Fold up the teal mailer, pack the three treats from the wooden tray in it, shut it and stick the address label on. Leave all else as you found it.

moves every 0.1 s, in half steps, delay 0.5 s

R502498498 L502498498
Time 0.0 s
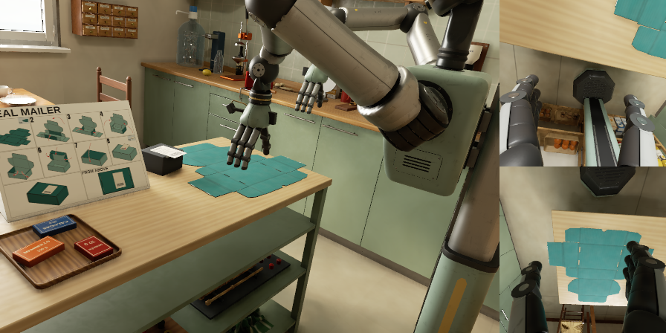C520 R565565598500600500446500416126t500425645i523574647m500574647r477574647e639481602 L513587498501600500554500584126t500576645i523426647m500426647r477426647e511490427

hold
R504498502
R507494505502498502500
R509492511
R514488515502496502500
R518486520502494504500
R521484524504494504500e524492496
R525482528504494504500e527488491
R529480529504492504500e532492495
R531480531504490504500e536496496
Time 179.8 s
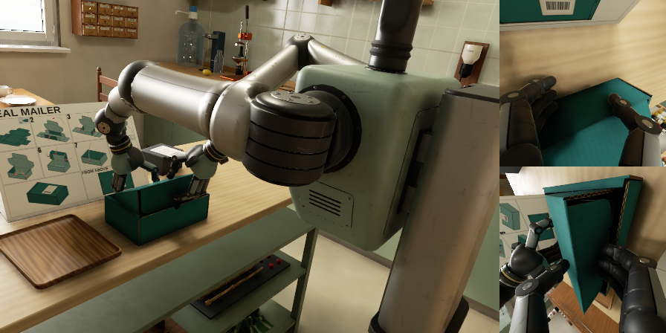C520 R464609487439575525559564450044t500470644i523535646m500532647r477532646e539516525 L435629509533593519576463554080t500549645i523452646m500452647r477452646e456535432

R507510491466500461500t500495500i500504500m500504500r500504500 L501490494t500497500
R507512493470500467500t500496500e481516488 L499480492t500489500i500506500m500505500r500506500
R506512495477500474500 L497470490500498500500t500480499i500510500m500510500r500511500
R502512498486500483500 L495466486t500476497i500513499m500512499r500513499
R502512498493500491500 L492464485t500478496i500514499m500514499r500515499
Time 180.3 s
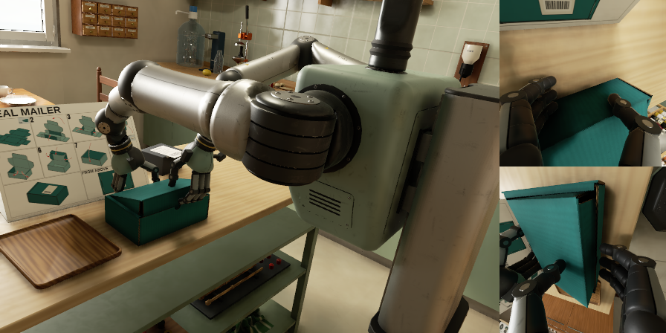C520 R467612484467594502573527438053t500463645i523534646m500534647r477534646e542518528 L435629509533593519576463554080t500550645i523452646m500452647r477452646e456535432

R502508498t500501499 L495472486t500508501i500499500m500499500r500499500
R502498498500500502500t500502499 L506506499500500500500r500495501
Rt500502500 Li500493501r500493501
R500498500500500500500t500502500 Lr500495500
R502498500 Lr500498500
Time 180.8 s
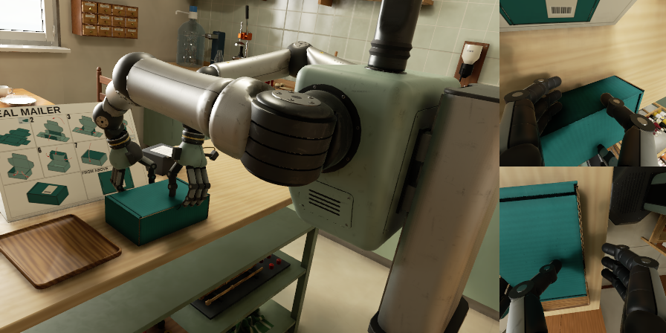C520 R468615483493597479576491435062t500458645i523537646m500537647r477537646e539521526 L434624508532593519575463554054t500533644i523462646m500461646r477461646e454531429

Lr500501500
R502500498 L502492496r500501500
R502502498 L497480492r500501500
R504500498500500498500 L493470487500498500500t500498500i500502500m500502500r500502500
R504488498 L490470483t500497500i500501500m500501500r500501500
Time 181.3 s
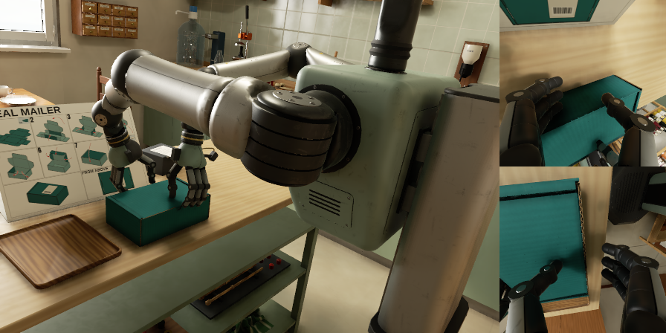C520 R468615483493597478576491436061t500459645i523538646m500537647r477537646e539522526 L433623507532593519575463554061t500540645i523461647m500461646r477460647e454530429

R504474500t500501501 L488472483t500499500
R504464502 L488472483t500497500i500503500m500503500r500503500
R509464507492508503500t500502500i500498500m500498500r500498500e524488518 L488474481t500495500i500505500m500505500r500505500
R516472522471532513500t500503500e579518562 L488476479i500505500m500505500r500505500
R526480537450554521500t500501500i500499500m500499500r500499500e639558598 L488478479t500495500i500505500m500505500r500505500
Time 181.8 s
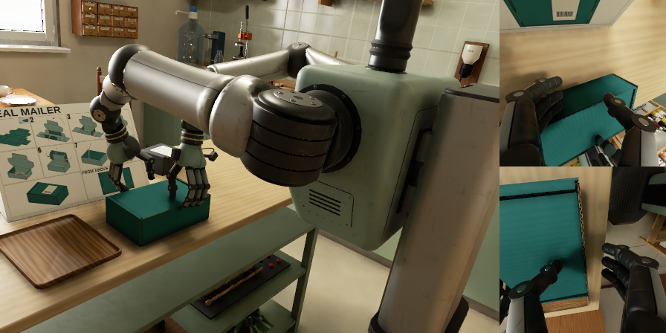C520 R469615483494597478576490436060t500460644i523538646m500537647r477537646e538522526 L432620506532593519575463554062t500541645i523461647m500461646r477460647e453528427

R535482547440564524500t500504500i500496500m500496500r500496500e669584593 L490482481t500495500i500505500m500505500r500505500
R535482547436568527500i500498500m500498500r500498500 L488480481t500495500i500505500m500505500r500505500
R533482543434568527500t500511498i500494499m500494499r500494499 L486480477t500495500i500505500m500505500r500505500
R532484541434568527500t500502500i500498500m500498500r500498500 L483482474t500495500i500505500m500505500r500505500
R532482539437570529500t500504500i500496500m500495500r500496500 L483482472500498500500t500495500i500505500m500505500r500505500
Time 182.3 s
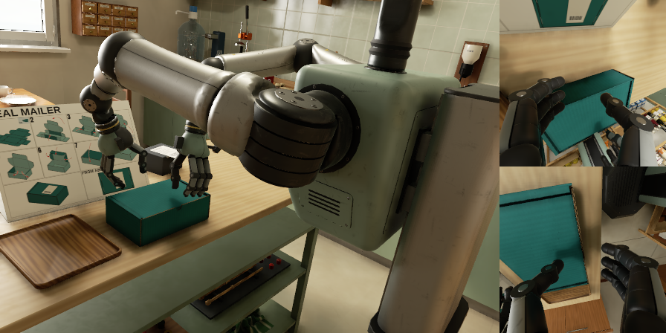C520 R470608484488595470569487429058t500461645i523537646m500536647r477536646e547520532 L428613502532593519575462555053t500536645i523465647m500465647r477464647e450522424

R530484539435570529500t500504501i500496501m500496501r500496501 L483480472t500494500i500505500m500505500r500505500
R523484544438564527500i500496500m500495500r500496500 L489480471500498502500t500494500i500505500m500505500r500505500
R510490555446554522500t500505500i500495500m500495500r500495500e562534479 L491484471498498502500t500494500i500505500m500505500r500505500
R486496578459536516500t500505500i500495500m500494500r500495500e513522493 L493484471496496504500t500495500i500505500m500505500r500505500
R462504600469518509500t500505500i500495500m500495500r500495500 L497484468496494504500t500495500i500505500m500505500r500505500
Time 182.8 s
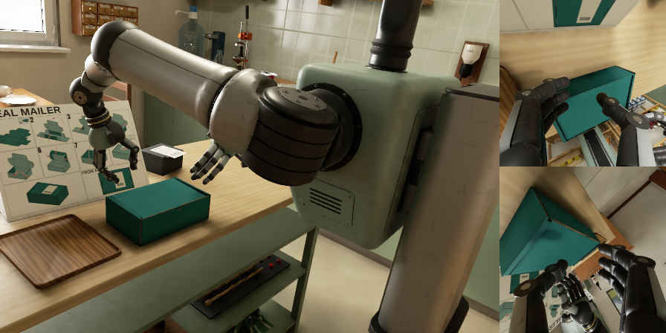C520 R477602497441560446526451417046t500468644i523532646m500532646r477532646e594544548 L424608497532593519575463555040t500530645i523472647m500472647r477471647e448519420

R451506612475510507500t500505500i500495500m500495500r500495500 L499482468497492506500t500495500i500505500m500505500r500505500
R451504610479508506500t500505500i500495500m500495500r500495500 L502484466495492507500t500495500i500505500m500505500r500505500
R455502607479508506500t500505500i500495500m500495500r500495500 L506484463495492507500t500495500i500505500m500505500r500505500
R453504611479508506500t500504500i500495500m500496500r500495500 L506484461495490507500t500494498i500503499m500503499r500503499
R453504609481508506500t500505498i500498499m500497499r500498499 L504486461495490509500t500499500i500501500m500501500r500502500
